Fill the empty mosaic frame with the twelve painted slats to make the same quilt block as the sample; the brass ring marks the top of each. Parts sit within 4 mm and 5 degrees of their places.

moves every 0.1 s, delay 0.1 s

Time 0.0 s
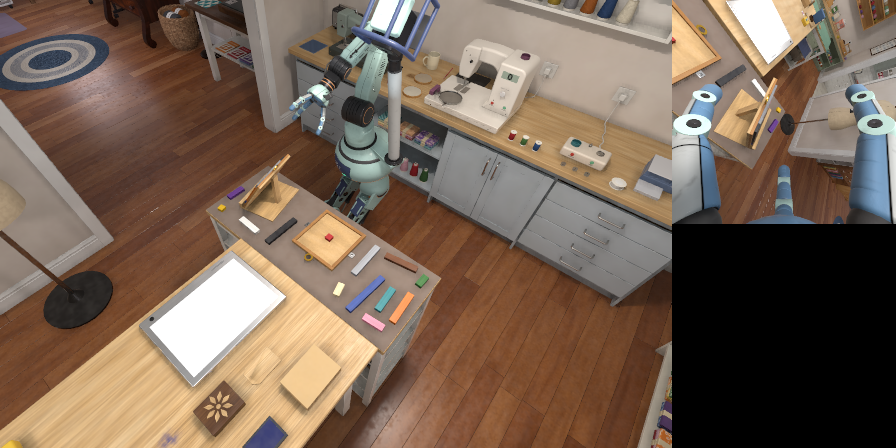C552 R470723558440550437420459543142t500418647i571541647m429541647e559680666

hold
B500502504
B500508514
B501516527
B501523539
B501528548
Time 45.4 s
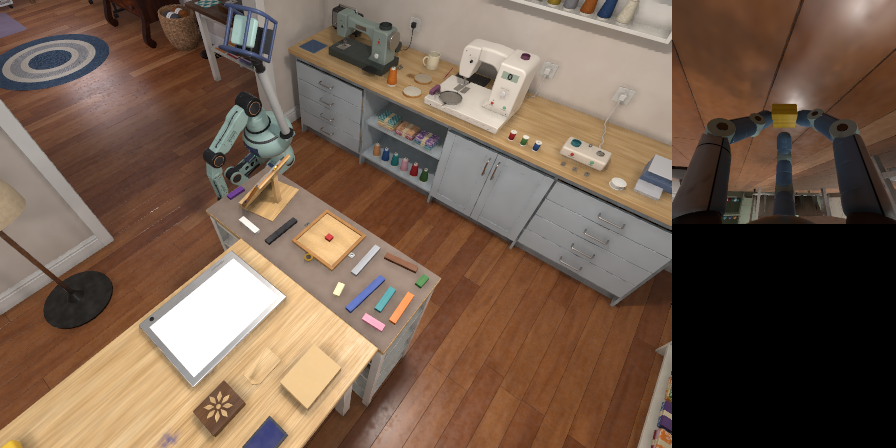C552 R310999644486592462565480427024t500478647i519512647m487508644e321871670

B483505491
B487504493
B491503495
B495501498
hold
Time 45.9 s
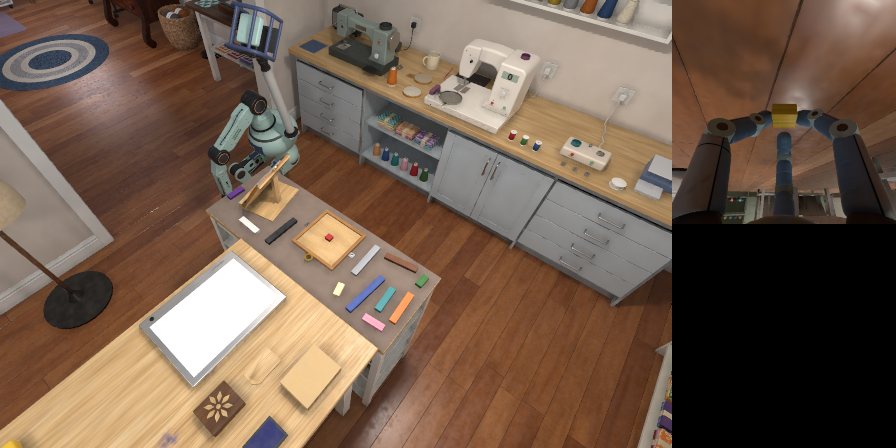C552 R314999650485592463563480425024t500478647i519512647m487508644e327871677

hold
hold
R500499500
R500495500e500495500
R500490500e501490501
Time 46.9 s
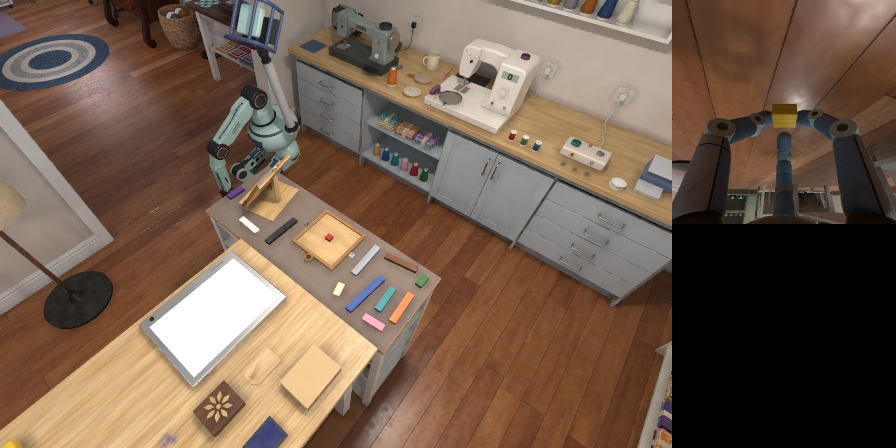C552 R314999650485592463563480425024t500478647i519512647m487508644e327858677

R500479500e504480505
R500479500e505480505
R500478499e504479504
R499477499e503478503
R500481500e504481504
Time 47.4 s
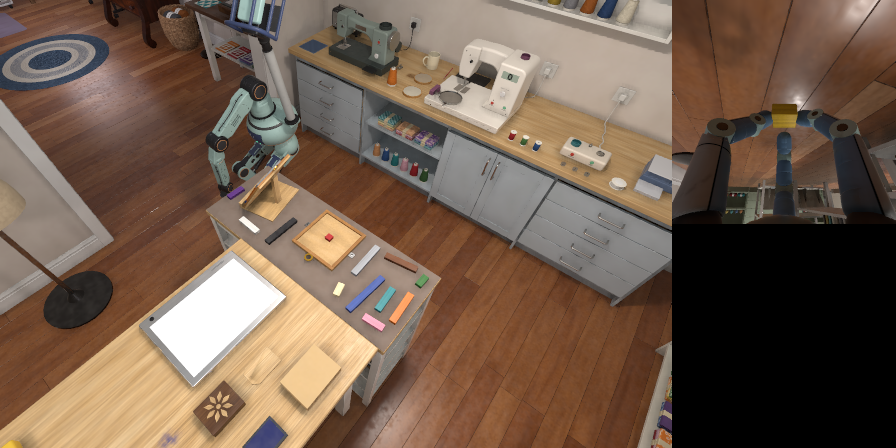C552 R314990649485592463563480425024t500478647i519512647m487508644e330846680

R500481500e503482504
R500481500e503482503
R499479500e501479502
R500479500e501479501
R501479500e500479500
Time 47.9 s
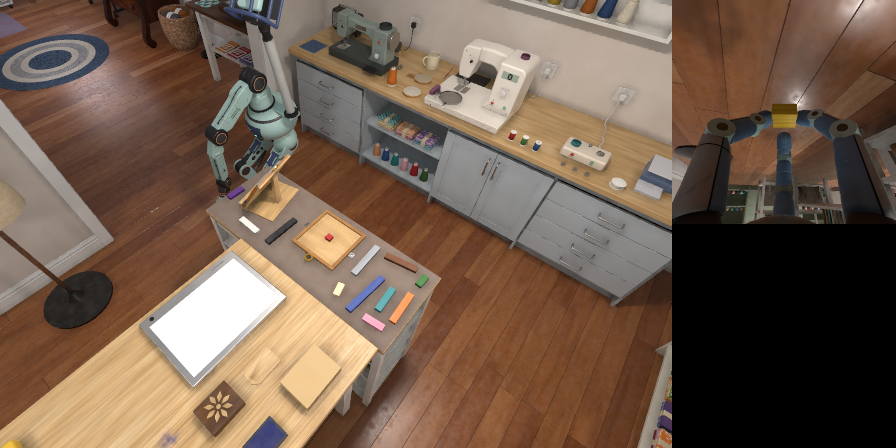C552 R314980649485592463563480425024t500478647i519512647m487508644e331837681

R500479500e500479500
R500481501e500481500
R500483500e501483501
R501488501e502488502
R501494501e502494502
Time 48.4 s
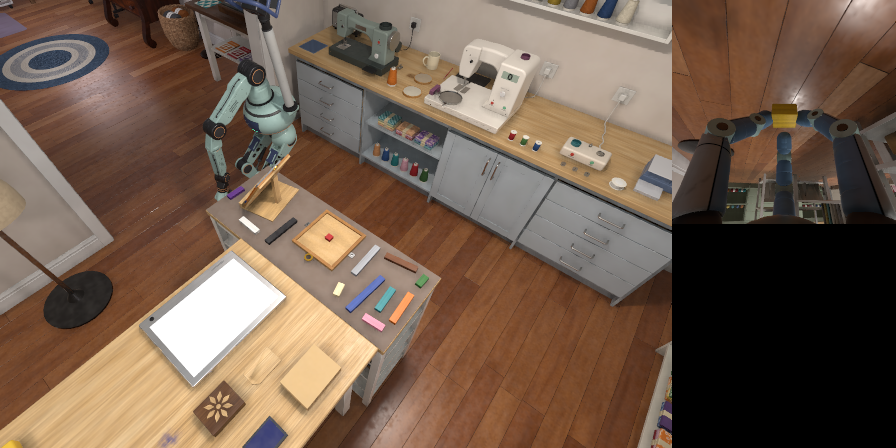C552 R314970650485592463563480425024t500478647i519512647m487508644e331826681

hold
hold
hold
hold
hold
R499499499
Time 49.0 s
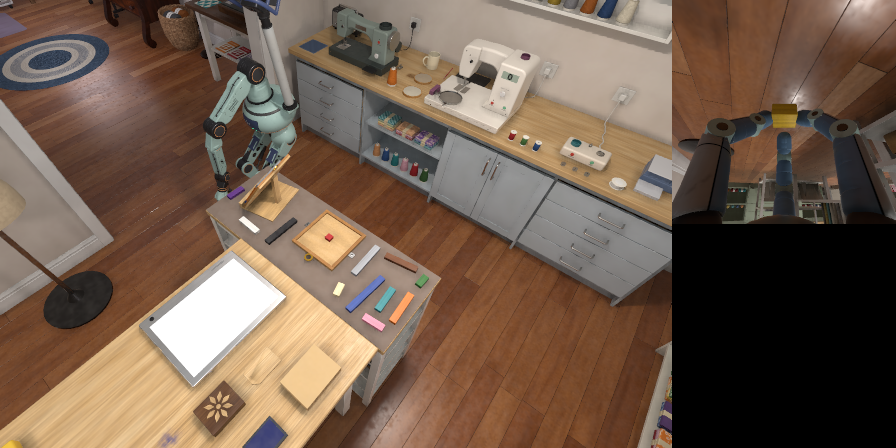C552 R314969650485592463563480425024t500478647i519512647m487508644e331825682

R496496497
R491490492500501500500
R484483486501503500500
R478476481501503500500
R473469477502504501500
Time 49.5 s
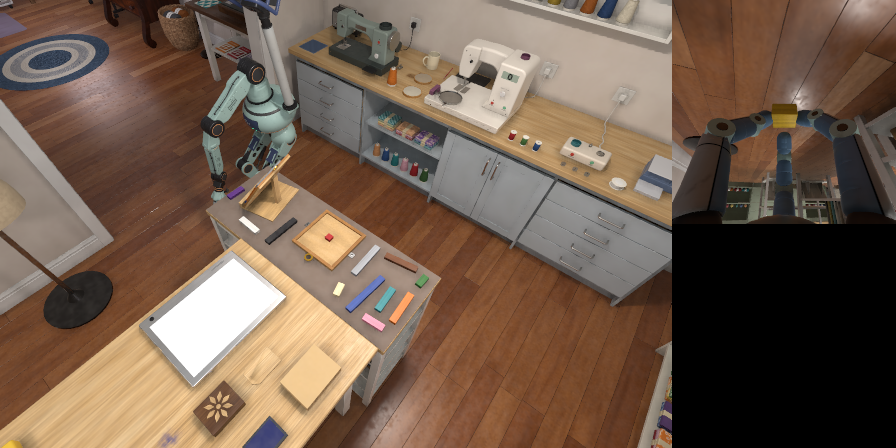C552 R309964645484592464561480423024t500478647i519512647m487508644e330821680

R468460473502505501500
R465452470502506500500
R463444469502507500500
R462436468502507501500
R463430469502508501500
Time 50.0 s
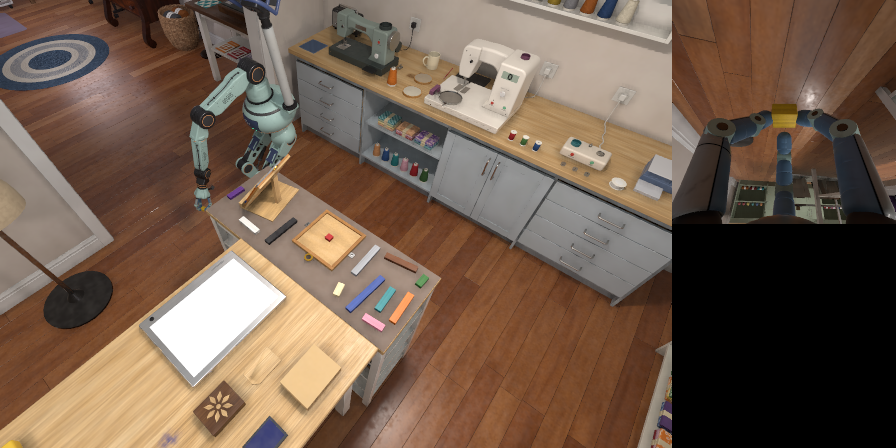C552 R288935628479593469552484416024t500478647i519512647m487508644e322795670

R464423471501509501500
R467419475501509501500
R470415478502510501500
R475413482502510501500
R479412487501510501500
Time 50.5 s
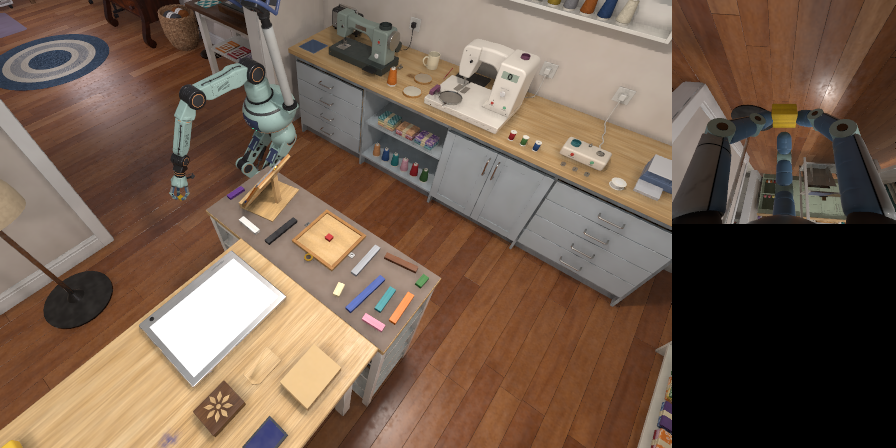C552 R271891615472593476537487408024t500478647i519512647m487508644e322761668

R485415492501510500500
R490420496501510500500
R493425498500509501500
R496431501500508501500
R498439504500508500500
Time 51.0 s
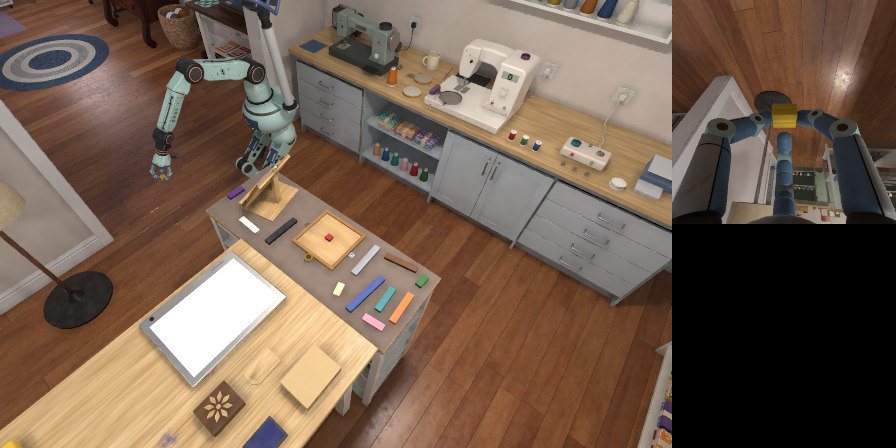C552 R265848614466592481520488403024t500478647i519512647m487508644e328730674

R500446505500507500500
R501457505500505500500
R502468505500504500500
R501476503500503500500
R501488502501502500500
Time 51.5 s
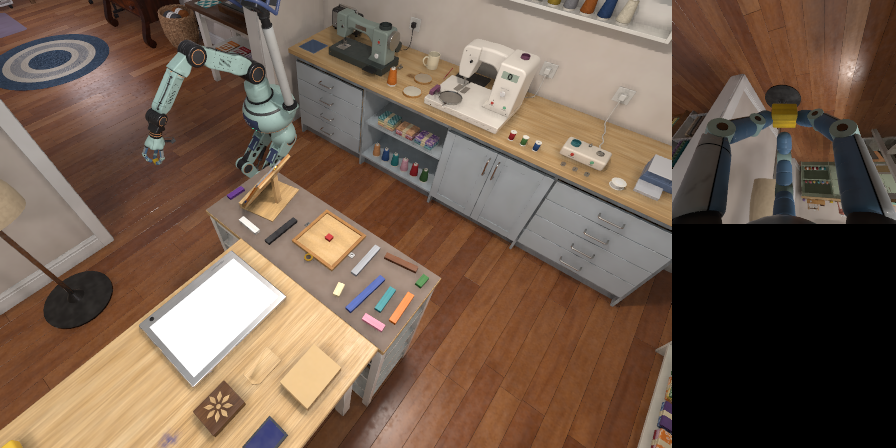C552 R265826616464592484511487401024t500478647i519512647m487508644e334716680

R500496501
hold
hold
R500494501500501500500
R501486503500502500500
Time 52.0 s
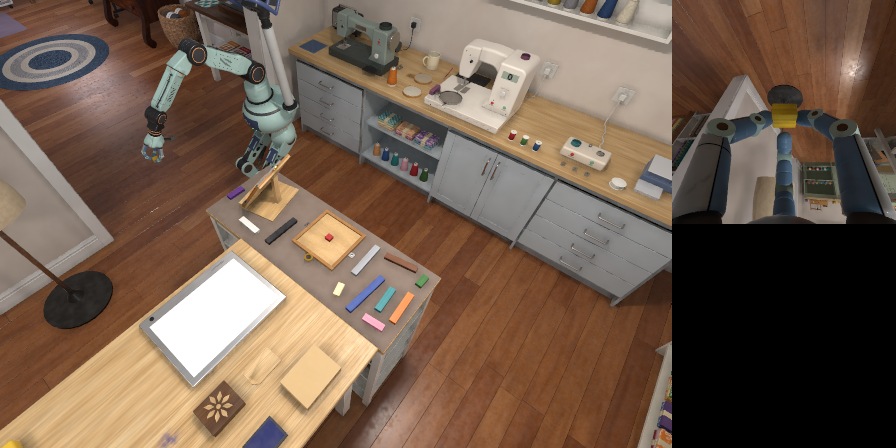C552 R265825617464592485510488401024t500478647i519512647m487508644e334716680

R503473506500503500500
R506462509499505500500
R508451513499507500500
R510447516500508500500
R511447518500508500500
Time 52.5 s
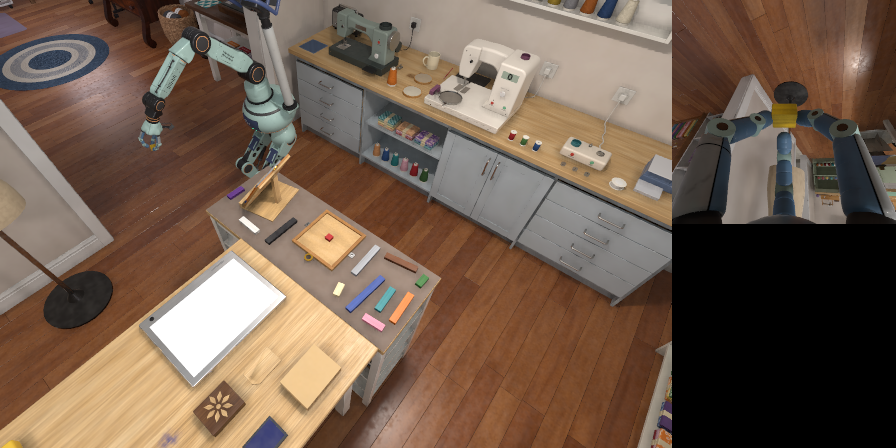C552 R269802623462592488499486401024t500478647i519512647m487508644e342702689

R513448520499508500500
R515448521499508499500
R517449523499508499500
R519451525499508500500
R520453526499508499500
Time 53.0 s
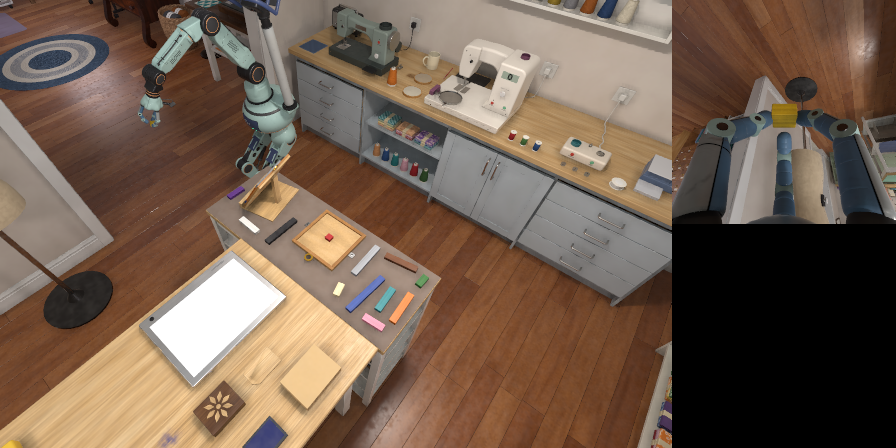C552 R277774635460591491485483403024t500478647i519512647m487508644e355688704

R521455527500508499500
R522457529499508499500
R524459531499508499500
R525461531499508499500
R523467528499507499500
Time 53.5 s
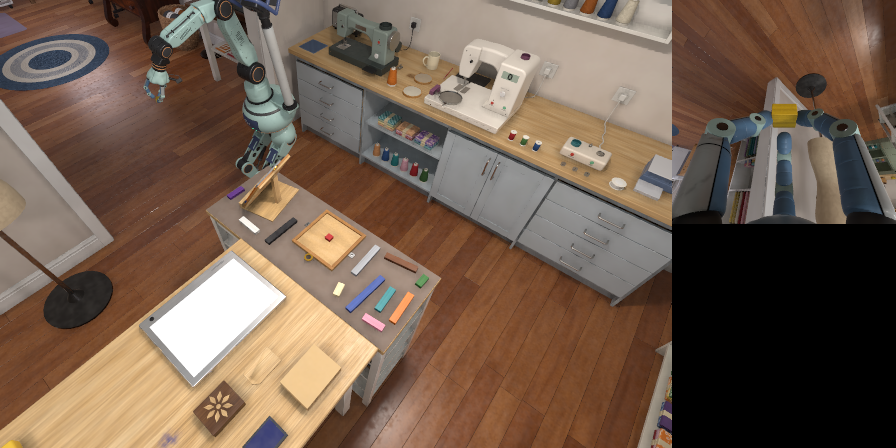C552 R290751651460592494471481406024t500478647i519512647m487508644e370680721

R520473525499506499500
R514482518500504499500
R509489511500503499500
hold
R501499501
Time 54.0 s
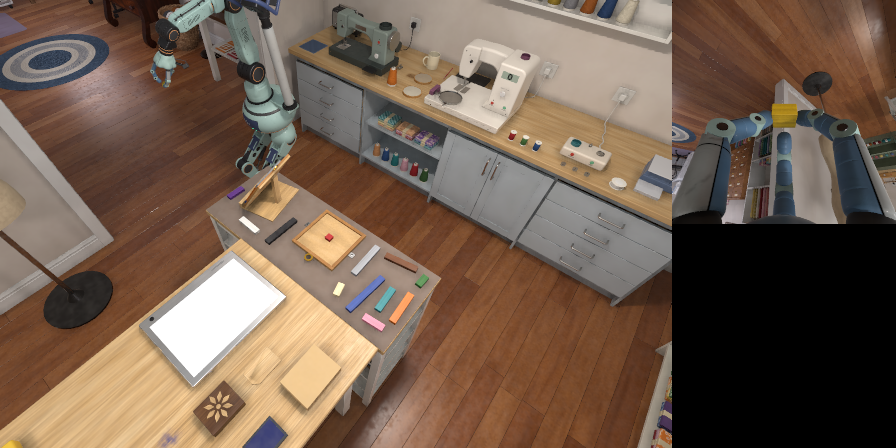C552 R296742659461592495464480409024t500478647i519512647m487508644e377678729

hold
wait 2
B500501500
B500503500
B500504500
B500506500
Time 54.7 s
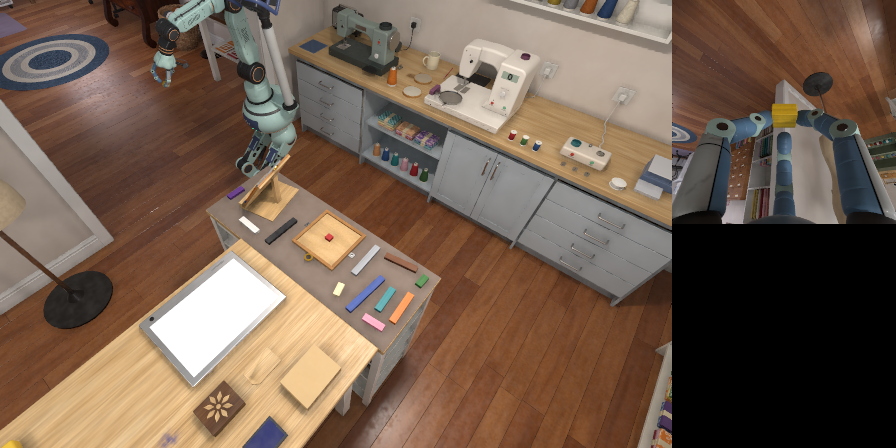C552 R297742659461592495464480409024t500478647i519512647m487508644e377678728

B499507500
B499508500
B500510500
B500511501
B500512501
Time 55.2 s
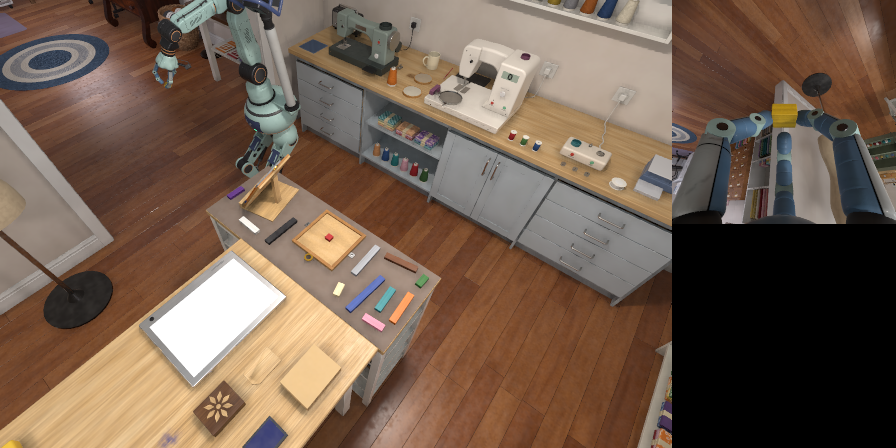C552 R300742656461592495464480409024t500478647i519512647m487508644e381678725

B499514500
B499515500
B499516501
B500518501
B500519500
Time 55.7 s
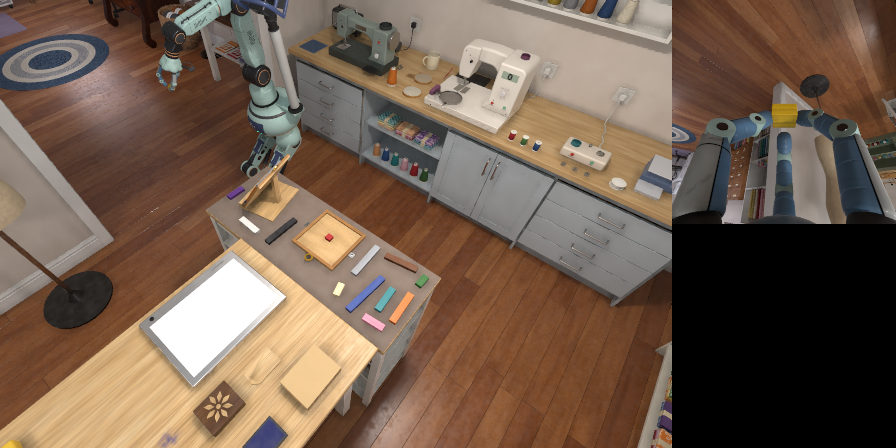C552 R306742651461592495464480409024t500478647i519512647m487508644e386678721

B499520500
B499522501
B499523501
B499524501
B499524500
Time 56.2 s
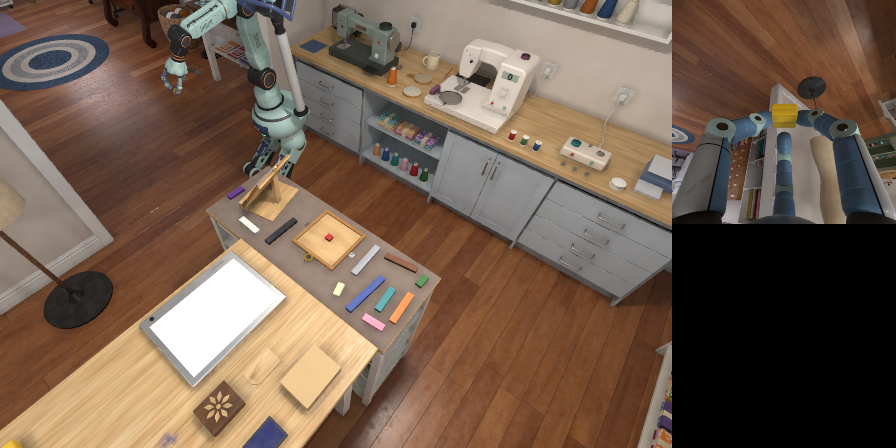C552 R316742642461592495464480409024t500478647i519512647m487508644e396678712

B500525500
B500527501
B499529501
B499529501
B499529501
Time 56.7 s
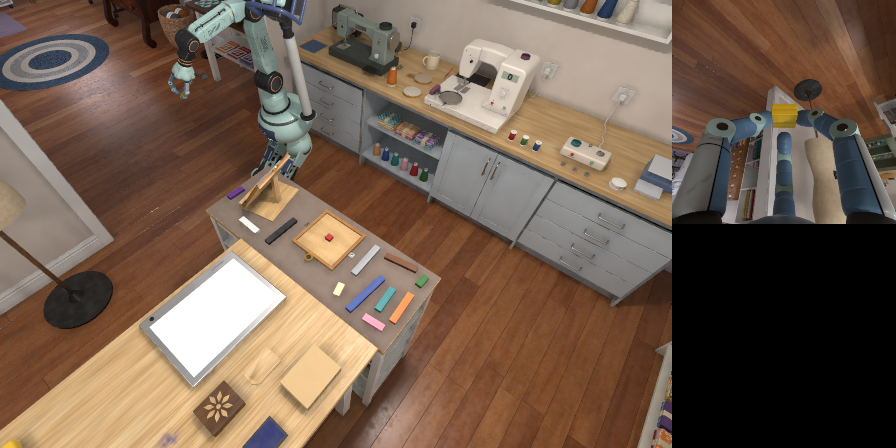C552 R325742633461592495464480409024t500478647i519512647m487508644e405678704

B499531501
B499532501
B499532501
B499533501
B499535501
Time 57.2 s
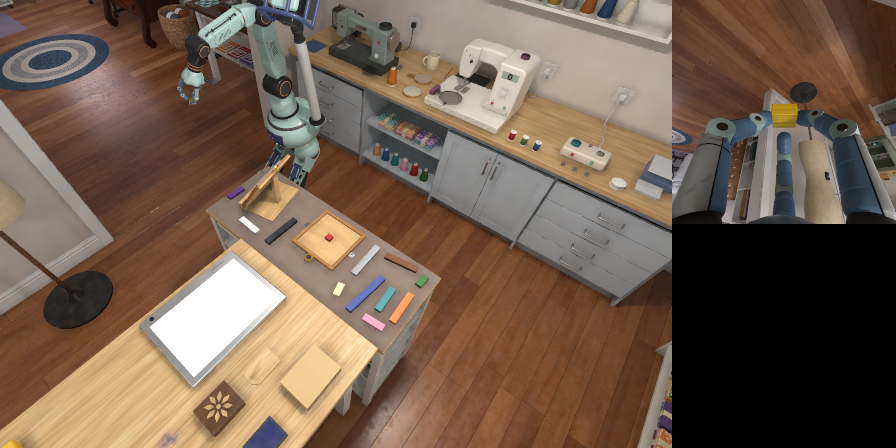C552 R340742621461592495465480409024t500478647i519512647m487508644e421678690

B498536501
B498536501
B499537501
B499537501
B499538501
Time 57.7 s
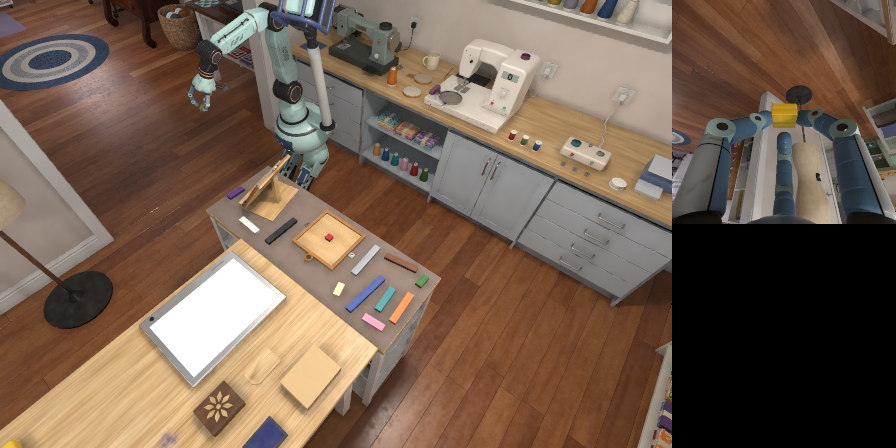C552 R355742608461592495465480408024t500478647i519512647m487508644e436678677

B499538501
B499539501
B499539501
B499540501
B498540501
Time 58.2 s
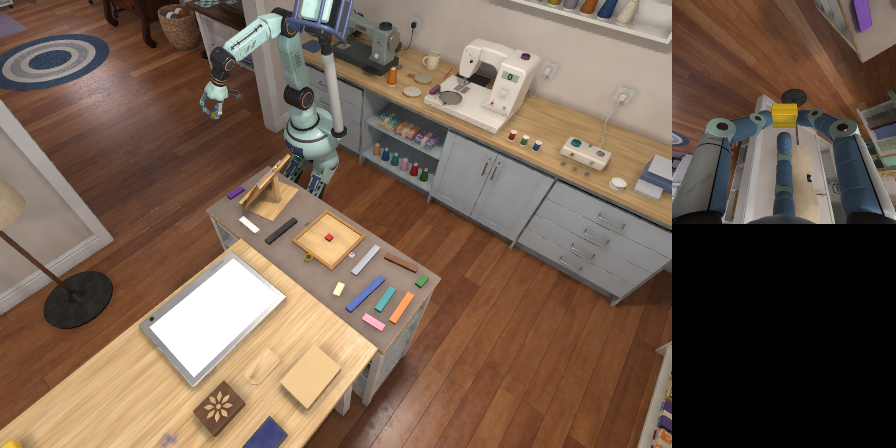C552 R372742593461592495465480408024t500478647i519512647m487508644e452678663

B498540501
B499541501
B499540501
B499541501
B498541501
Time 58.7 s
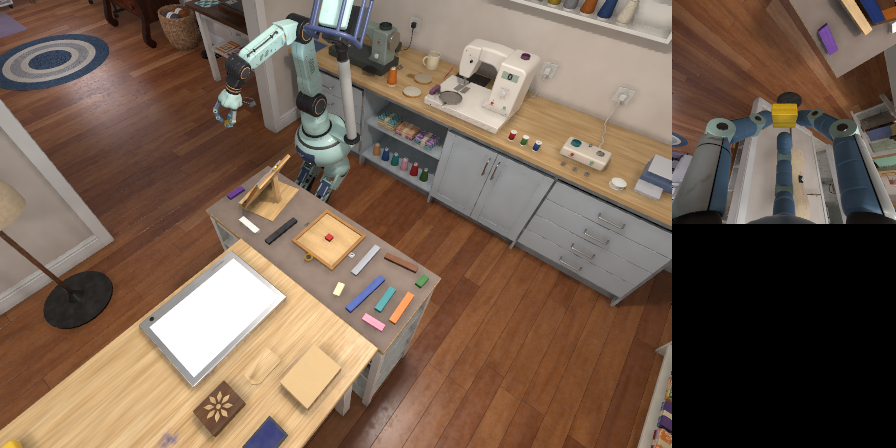C552 R387742580461592495466480408024t500478647i519512647m487508644e466678652

B498542501
B499541501
B499542501
B499541501
B498540501
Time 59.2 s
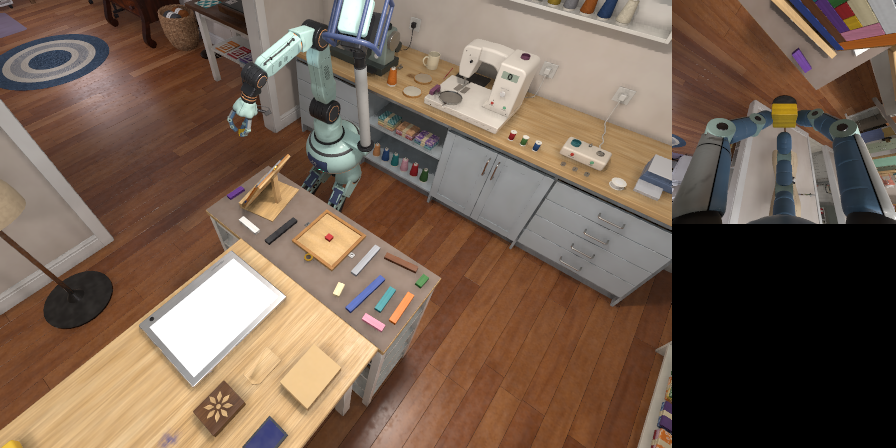C552 R406742563461592494466480408024t500478647i519512647m487508644e487678634

B498540501
B499540501
B499540501
B499541502
B499540502
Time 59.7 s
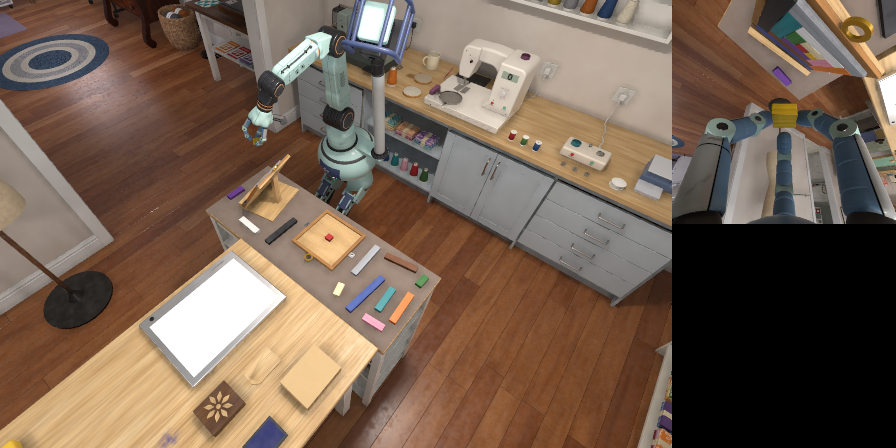C552 R422742550461592494467480408024t500478647i519512647m487508644e500678623

B498539501
B498538500
B499539501
B499537501
B499537501
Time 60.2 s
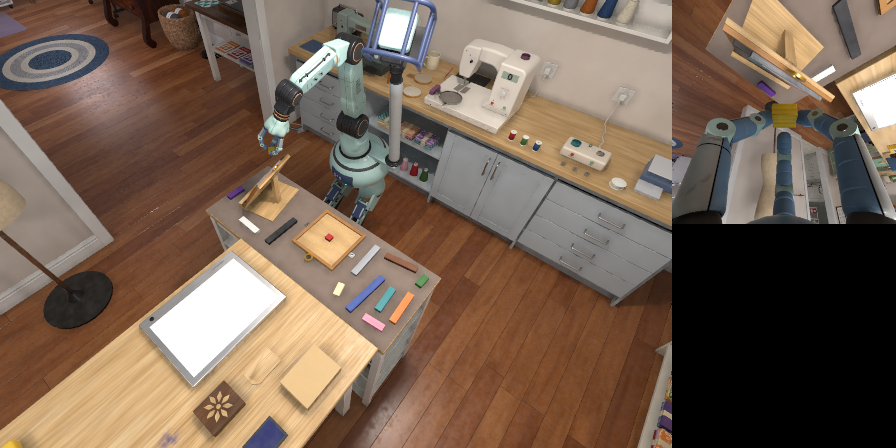C552 R441742535461592494467480408024t500478647i519512647m487508644e520678606

B499536501
B499536501
B499535501
B499535501
B499534501
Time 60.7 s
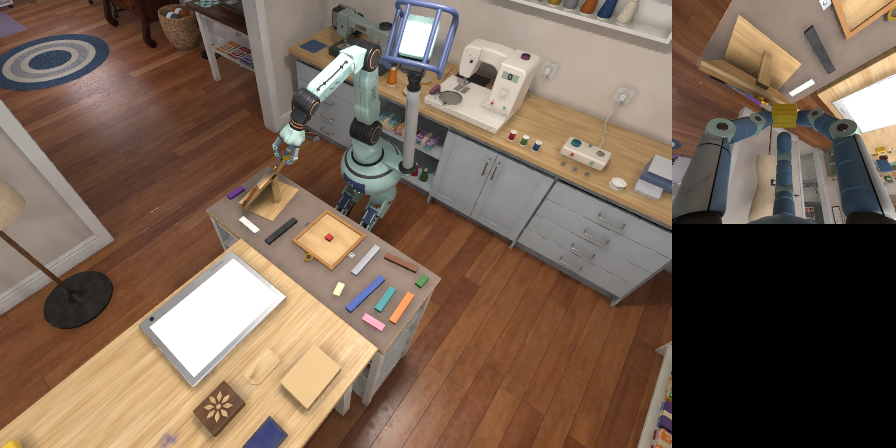C552 R456742522461592494467480408024t500478647i519512647m487508644e535678594

B498533501
B498532501
B499531501
B499530501
B499529501
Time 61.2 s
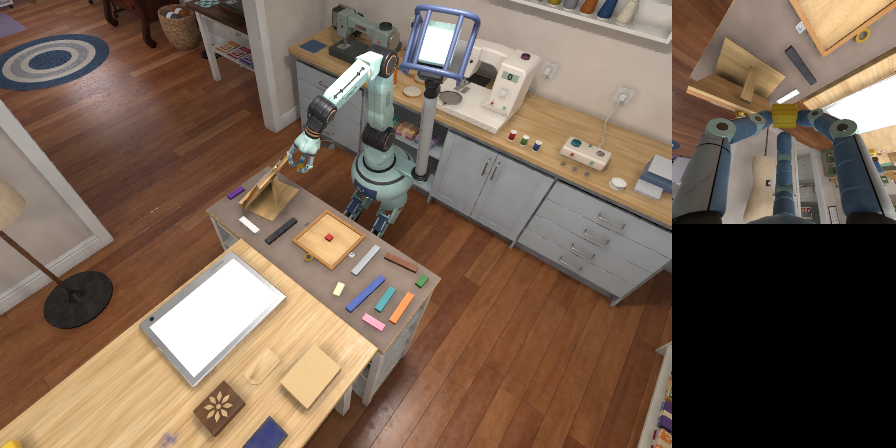C552 R470742511461592494468480408024t500478647i519512647m487508644e548678583

B499528501
B499527500
B499526500
B500525501
B500524501
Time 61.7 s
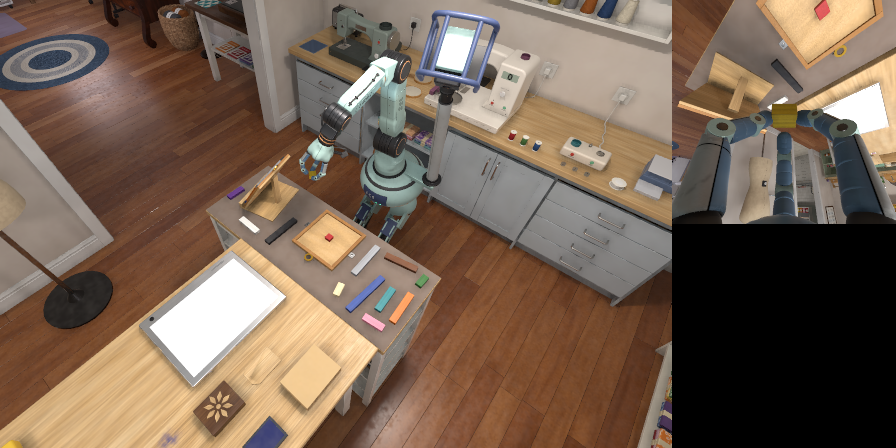C552 R482742501461592494468480407024t500478647i519512647m487508644e560678574

B499523501
B499521500
B499519500
B499519501
B500518501
